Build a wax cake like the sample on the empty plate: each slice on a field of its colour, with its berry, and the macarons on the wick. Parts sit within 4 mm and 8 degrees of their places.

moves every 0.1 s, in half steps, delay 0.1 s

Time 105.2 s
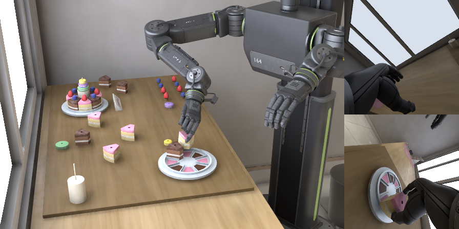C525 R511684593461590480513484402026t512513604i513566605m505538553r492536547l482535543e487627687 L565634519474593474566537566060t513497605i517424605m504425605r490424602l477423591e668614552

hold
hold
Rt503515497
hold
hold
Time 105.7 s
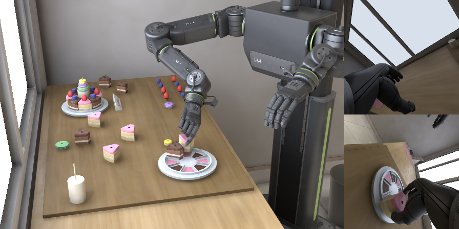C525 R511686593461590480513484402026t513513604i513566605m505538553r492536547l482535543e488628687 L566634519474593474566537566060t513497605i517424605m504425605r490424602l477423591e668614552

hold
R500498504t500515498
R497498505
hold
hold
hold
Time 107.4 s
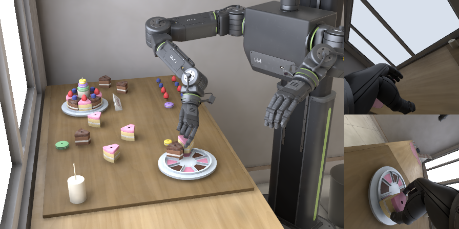C525 R511685590467594490514495401026t513513604i513566605m505538553r492536547l482535543e488621680 L566634519474593474566537566060t513497605i517424605m504425605r490424602l477423591e668614552

R500502491498500499500
R500502491496500500500
R501504498489500499500
R502506505482500499500t500516497
R501508510485500499500
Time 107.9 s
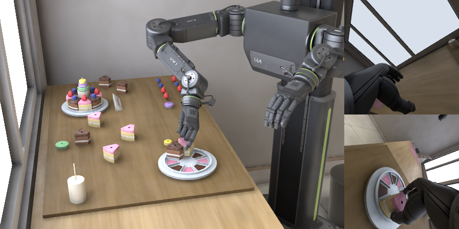C525 R511686588467594487514492401026t513513604i513566605m505538553r492536547l482535543e488624681 L566634519474593474566537566060t513497605i517424605m504425605r490424602l477423591e668614552

R500508509
hold
R500504504
hold
hold
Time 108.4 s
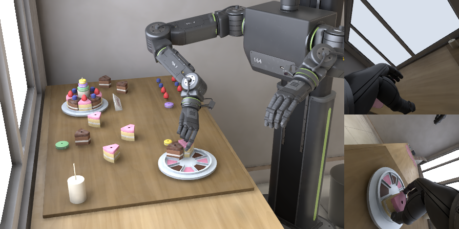C525 R511688588467593482514486402026t512513604i512566605m505538553r492536547l482535543e488627683 L566634519474593474566537566060t513497605i517424605m504425605r490424602l477423591e668614552

R501498503
Rt500513498i502486498
Rt500505500i501494500
Rt500499500i500501500
Rt500499500
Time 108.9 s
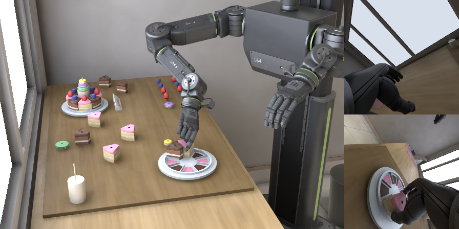C525 R511688588467593482514486402027t512512604i513567606m505538553r492536547l482535543e488627683 L566634519474593474566537566060t513497605i517424605m504425605r490424602l477423591e668614552

Rt500498500i500502500
Rt500498500i500502500
Rt500496500i500504500
Rt500495500i500504500m500499504r500500501l500499501
Rm500500505r500498505l500498504
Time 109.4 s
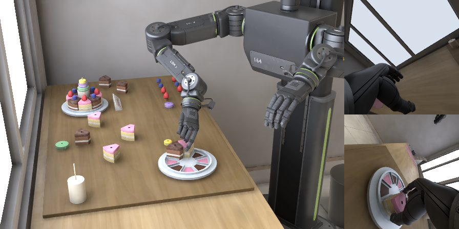C525 R511688588467593482514486402033t512509605i512571606m505538553r492536547l482535543e488627683 L566634519474593474566537566060t513497605i517424605m504425605r490424602l477423591e668614552

Rm500500506r500499504
Rm500500505r500498504l501498504
R501486503m500499504r500499505
R500468504l501499502e496476503
R486448513500504496500m500500502e493456512
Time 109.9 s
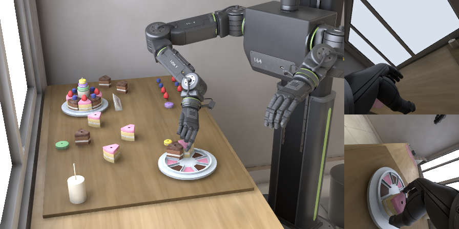C525 R511687588467593482514486402036t512505605i512573606m505536561r492533554l482532548e488625683 L566634519474593474566537566060t513497605i517424605m504425605r490424602l477423591e668614552

R465438526503510490500t500499500i500502500l500500501e490444531
R436448547506518481500
R410468565508524473500l500501501
R391486577509528466500
R384496582509530464500
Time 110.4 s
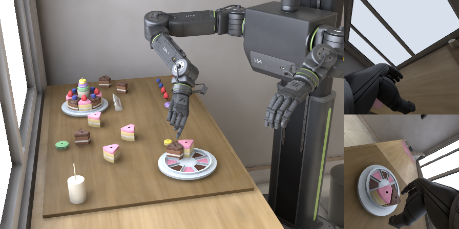C525 R499677597477597489502489401038t512505605i512574606m505537562r492533555l482532549e486616696 L566634519474593474566537566060t513497605i517424605m504425605r490424602l477423591e668614552

R383498584507530463500
R386500583504530463500e506486572
R389502583504530463500
R393502578500528466500
R409510566500524470500
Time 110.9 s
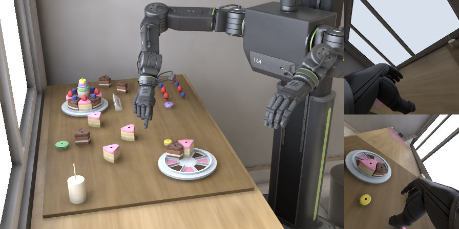C525 R475678614503600495478496402038t512505605i512574606m505537562r492533555l482533550e487614712 L566634519474593474566537566060t513497605i517424605m504425605r490424602l477423591e667615552

R427520554499520477500
R453528536500512484500
R475526521500508491500
hold
R501508503
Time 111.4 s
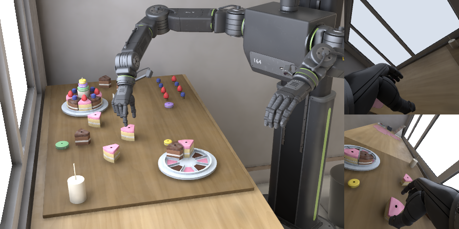C525 R463682623517598494467500406038t512505605i512574606m505537562r492533555l482533550e487618715 L565634519474593474566537566060t513497605i517424605m504425605r490424602l477423591e667615552

hold
R502500501
hold
hold
R500506500
R500518500500504500500
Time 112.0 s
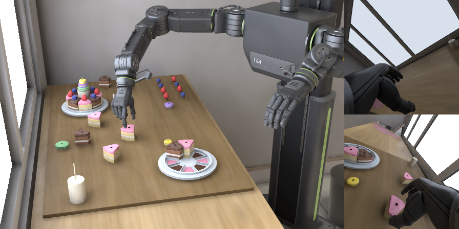C525 R463683623517598494466500406038t512505605i512574606m505537562r492533555l482533550e487619715 L565634519474593474566537566060t513497605i517424605m504425605r490424602l477423591e667615552

R498528499
R500532500t500501500
R500526500t500507500i500494500
R502518501t500511500i500490500
Rt500511500i500490500
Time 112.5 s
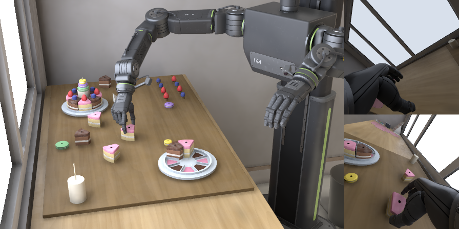C525 R462689623517598494465500406030t512510605i512569606m505537562r492533555l482533550e487621714 L565634519474593474566537566060t513497605i517424605m504425605r490424602l477423591e667615552

Rt501500500i500500499
Rt501504499i501496499m500500499r500500499
Rt501510499i501490499m500500497r500500498l500500498
Rt500513498i501486499r500500497l501500498
Rm500500497
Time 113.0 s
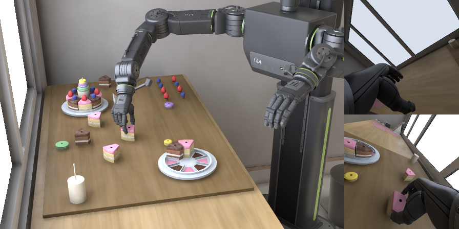C525 R462689623517598494465500406026t513513604i513566605m505537560r492533554l482533548e487621713 L565634519474593474566537566060t513497605i517424605m504425605r490424602l477423591e667615552

Rt501516497i502484497m500500497r500500498l501500498
Rr500500498
Rm500500497r500500498l500500498
Rr500500498l500500498
hold
R502500501m500500498r500500498l500501498
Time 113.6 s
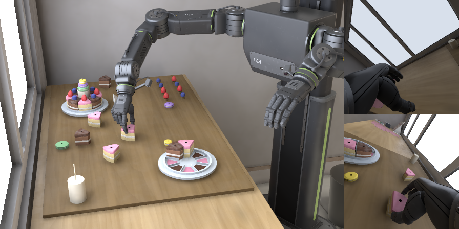C525 R463689623517598494465500406026t512513604i513566605m505537555r492533549l482533544e487621714 L565634519474593474566537566060t513497605i517424605m504425605r490424602l477423591e667615552

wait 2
R506486497m500501498r500501499l500501499e498488492
R513472489499498502500
R534458464499494502500
R554456438497488501500
R570454418497484501500r499501499
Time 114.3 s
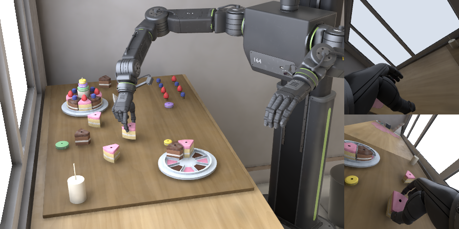C525 R466685619516599494467500406026t512513604i513566605m505538553r492534548l482535543e487618711 L565634520474593474566537566060t513497605i517424605m504425605r490424602l477423591e668614552

R578456408495482502500e493484434
R580458405495482502500e496482425
R580460405495482502500e499482419
R581460406496482500500e502486417
R581462406496482500500e507486413
